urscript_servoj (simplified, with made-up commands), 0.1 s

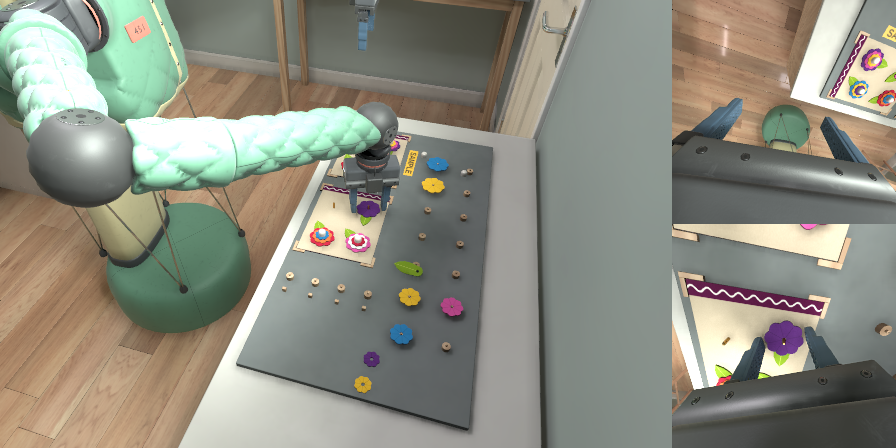R joints 102 50 -115 106 -87 72 -54, 757 -269 30, 0 0 -100, 95 32 0, 56. L joints 94 49 -84 118 -84 96 -110, 668 177 208, 0 0 -100, 0 -100 0, 110. Torso joints 582. Camera 839 -1006 739, -14 68 -72, 98 21 0
right: servoj([1.7789, 0.8722, -2.0103, 1.8565, -1.5227, 1.2580, -0.9457])
right: rq_move(124)
left: servoj([1.6392, 0.8616, -1.4667, 2.0672, -1.4655, 1.6828, -1.9272])
left: rq_move(0)
set_torso([0.582])

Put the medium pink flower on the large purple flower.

right: servoj([1.7800, 0.8723, -2.0096, 1.8570, -1.5220, 1.2593, -0.9454])
